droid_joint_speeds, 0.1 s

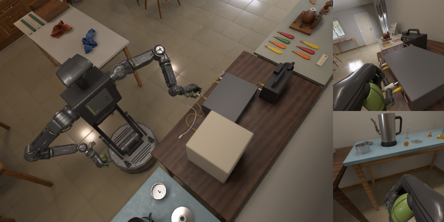R joints -36 65 -34 133 -44 -45 145, 261 -215 40, 34 56 -75, 85 -52 -1, 0, tips 21 44 80, 17 48 124, 6 44 75, -10 41 66, -22 39 60. L joints 45 80 -69 109 20 -85 140, 437 548 151, 41 22 -88, 2 -97 -23, 0, tips 18 -36 106, 19 -56 108, 7 -45 62, -10 -43 56, -22 -42 51. Torso joints 466. Base. Camera 989 -111 1501, -42 27 -87, 72 68 -14

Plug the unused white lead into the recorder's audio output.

[0.01, 0.00, 0.00, 0.00, 0.01, 0.00, 0.00, 1.00, 0.000, 0.000, 0.000, 0.000, 0.000, 0.000, 0.000, 0.000, 0.000, 0.000, 0.000, 0.000, 0.000, 0.000, 0.000, -0.43, -0.26, -0.26, -0.34, -0.47, -0.07, 0.41, 1.00, 0.000, 0.000, 0.000, 0.000, 0.000, 0.000, 0.000, 0.000, 0.000, 0.000, 0.000, 0.000, 0.000, 0.000, 0.000, 0.000, 0.000, 0.000, 0.00]
